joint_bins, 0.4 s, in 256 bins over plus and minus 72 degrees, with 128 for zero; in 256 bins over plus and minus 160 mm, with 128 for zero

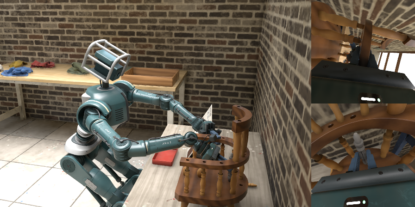R joints 76 43 -70 70 37 -47 -134, 745 -345 289, 87 -12 -48, -13 -99 0, 21. L joints 88 -7 -103 39 53 17 -44, 683 -207 346, 53 -85 3, -1 4 100, 20. Torso joints 191. Base. Camera 707 -1526 965, -23 92 -32, 97 24 0

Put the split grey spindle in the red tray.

128 128 128 128 128 128 128 0 126 127 128 126 127 129 127 0 128 128 128 128
